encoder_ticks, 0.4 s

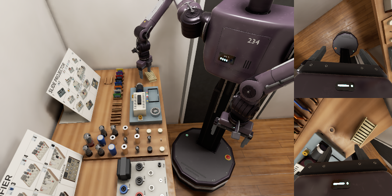R joints 71 139 -116 121 -49 -6 -23, 65 -515 109, 0 1 -100, -100 1 0, 74. L joints 136 8 -143 136 -30 8 24, 304 97 197, 0 0 -100, 8 -100 0, 110. Torso joints 838. Base. Camera 801 76 864, -54 -43 -73, -59 81 -4
2860,3633,723,3427,1485,1980,1782,74,3595,2136,416,3592,1709,2141,2321,110,838,0,0,2048

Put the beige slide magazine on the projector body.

2759,3619,599,3339,1692,2050,2014,74,3595,2136,417,3591,1709,2142,2321,110,838,0,0,2048
